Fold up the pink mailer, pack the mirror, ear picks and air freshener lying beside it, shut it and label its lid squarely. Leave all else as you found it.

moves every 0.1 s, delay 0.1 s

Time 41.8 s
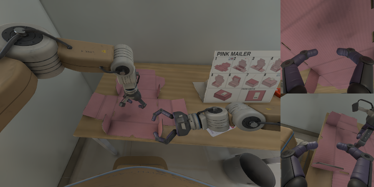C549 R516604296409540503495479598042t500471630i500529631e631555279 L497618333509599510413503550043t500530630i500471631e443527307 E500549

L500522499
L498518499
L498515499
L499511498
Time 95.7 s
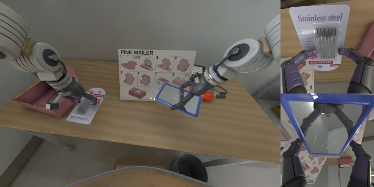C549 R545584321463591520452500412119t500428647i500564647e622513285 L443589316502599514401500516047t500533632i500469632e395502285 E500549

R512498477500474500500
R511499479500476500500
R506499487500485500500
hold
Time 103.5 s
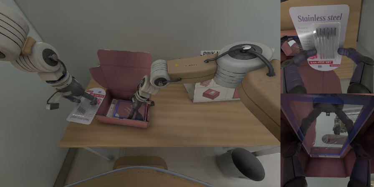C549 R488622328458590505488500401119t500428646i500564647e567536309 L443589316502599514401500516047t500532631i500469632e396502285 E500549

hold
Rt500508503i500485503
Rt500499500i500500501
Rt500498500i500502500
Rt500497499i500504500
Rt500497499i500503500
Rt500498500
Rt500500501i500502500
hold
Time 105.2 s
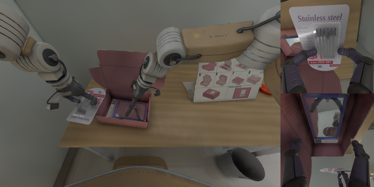C549 R494597325461592507479498402126t500426646i500573647e573518306 L443589316502599514401500516047t500532631i500469632e396502285 E500549

R561492485492528492500e535488492
R562495486492528492500
R563495485491529492500
R562494485491529491500
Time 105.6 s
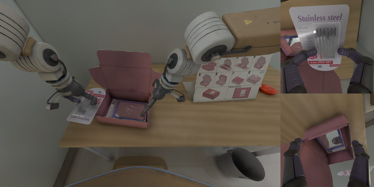C549 R519593319474596511442493419126t500426646i500573647e589513303 L443589316502599514401500516047t500532631i500469632e395502285 E500549

R561494486492528491500e529484482 L509500500500509500500
R562495486492528491500e528479477 L522502504500525500500
R563495486492529491500e528483476 L532504505500536500500
R563494486492529492500e525486475 L535505503500540500500
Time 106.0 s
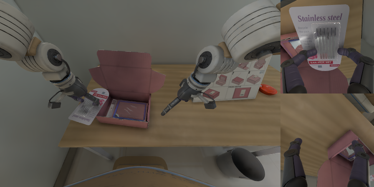C549 R550590313492599506410495457126t500426646i500573647e607505292 L449590318505599512408500540047t500532631i500469632e400503289 E500549

R548495488493523494500e519489480 L535505503501541500500
R522498493496511496500 L534504507501540499500
R506499497 L534505512500540499500
R500499499 L534505515500540500500
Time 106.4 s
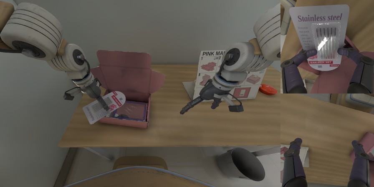C549 R566589310499600500402499482126t500426646i500573647e612502287 L463592320511599508442500582047t500532631i500469632e408504294 E500549

L535505515501540500500
L534504513501539499500e539502509
L526503508500530499500
L512500503501514499500
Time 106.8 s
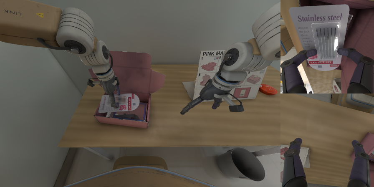C549 R566589309500600500402500482126t500426646i500573647e612502287 L478595326513599499499501600047t500532631i500469632e424505299 E500549

hold
hold
hold
hold
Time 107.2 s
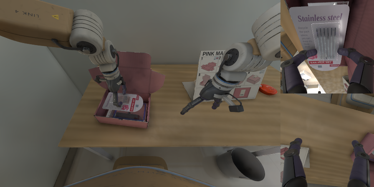C549 R566589309500600500402500482126t500426646i500573647e612502287 L482596328514599498512500599047t500532631i500469632e428505300 E500549

L500514503
L501529507
L501535505
L500535501
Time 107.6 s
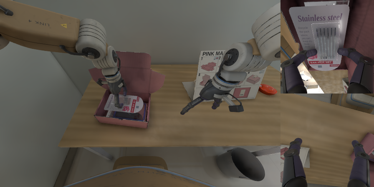C549 R566590310500600500402500482126t500426646i500573647e612502287 L482604330514599498512500599047t500532631i500469632e430512303 E500549

L499534499
L499531498
L499523498
L499515499
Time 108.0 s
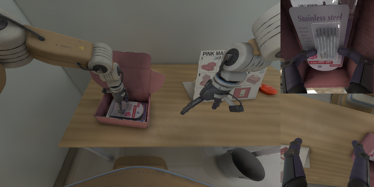C549 R566589309500600500402500482126t500426646i500573647e612502287 L482619330514599498512500599047t500532631i500469632e431522306 E500549

L499507499
hold
hold
hold
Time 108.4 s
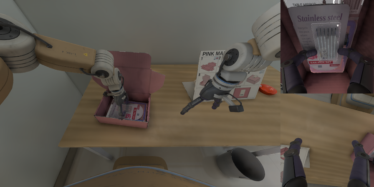C549 R566590310500600500402500482126t500426646i500573647e612502287 L482622330514599498512500599047t500532631i500469631e431523307 E500549

Lt500496498i500507498
Lt500500501i500501500
Lt500502503i500498503
Lt500504507i500496507
Lt500507509i500493511
Lt500507507i500492510
Lt500507504i500491508
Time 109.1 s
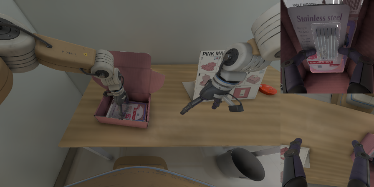C549 R566590310500600500402500482126t500426646i500573647e612502287 L482621330514599499512500599051t500534637i500466637e431522307 E500549

Lt500505501i500489507
Lt500501498i500489506
Lt500502497i500488505
Lt500500499i500487505
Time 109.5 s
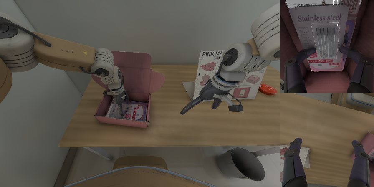C549 R566590310500600500402500482126t500426646i500573647e612502287 L482620330514599498512501599057t500538638i500465640e432522307 E500549

Lt500502502
L499497497t500501503i500486504
L499479497t500501503i500485504
L499462498i500489501e497474492
